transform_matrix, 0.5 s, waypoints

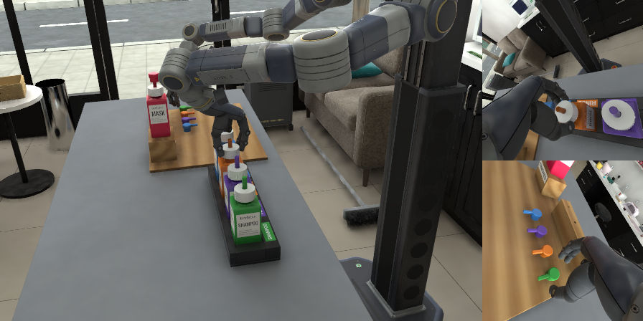R 495 -526 57, 0 0 -100, 74 68 0, 53, tips 15 13 124, 24 81 125, 6 81 125, -10 40 66, -22 39 59. L 469 99 154, 0 0 -100, 90 43 0, 37, tips 15 -19 124, 25 -71 126, 6 -71 125, -10 -42 56, -22 -41 51. Base. Camera 683 1043 627, -22 -86 -46, -96 26 -3
right matrix: -0.677 0.736 0.002 0.495 0.736 0.677 0.002 -0.526 0.000 0.003 -1.000 0.057; gripper: 0.053; thumb: 0.015 0.013 0.124; index: 0.024 0.081 0.125; middle: 0.006 0.081 0.125; ring: -0.010 0.040 0.066; little: -0.022 0.039 0.059
left matrix: -0.431 0.902 0.003 0.469 0.902 0.431 0.002 0.099 0.001 0.003 -1.000 0.154; gripper: 0.037; thumb: 0.015 -0.019 0.124; index: 0.025 -0.071 0.126; middle: 0.006 -0.071 0.125; ring: -0.010 -0.042 0.056; little: -0.022 -0.041 0.051
base: 0.000 0.000 0.000

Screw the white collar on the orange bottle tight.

right matrix: -0.676 0.736 0.002 0.495 0.736 0.676 0.002 -0.526 0.000 0.002 -1.000 0.057; index: 0.024 0.080 0.125; little: -0.021 0.039 0.059
left matrix: -0.953 0.303 0.004 0.469 0.303 0.953 0.008 0.100 -0.001 0.009 -1.000 0.153; gripper: 0.049; thumb: 0.016 -0.015 0.124; index: 0.024 -0.079 0.126; middle: 0.007 -0.079 0.125; ring: -0.010 -0.041 0.060; little: -0.021 -0.040 0.055
